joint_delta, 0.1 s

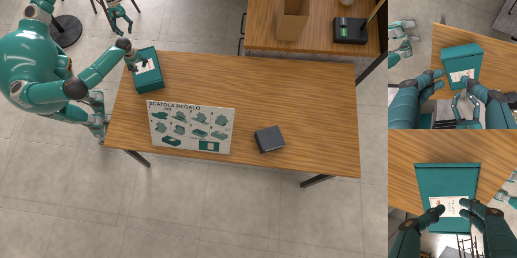R joints 125 44 -99 80 -64 70 44, 559 -39 153, 4 14 -99, -98 -21 -7, 26, tips 0 -22 146, 12 21 147, -12 21 147. L joints 118 80 -88 106 -60 64 44, 499 160 210, 11 -41 -90, 99 -3 13, 30, tips 0 24 145, 12 -23 146, -12 -23 146. Torso joints 437. Base. Camera 885 -874 1364, -5 34 -94, 99 -9 -8

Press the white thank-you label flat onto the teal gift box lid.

R499501501500502501498499t500500500i500500500m500501501 L500499500500500500500500t500500500i500500500m500500500 B500500500
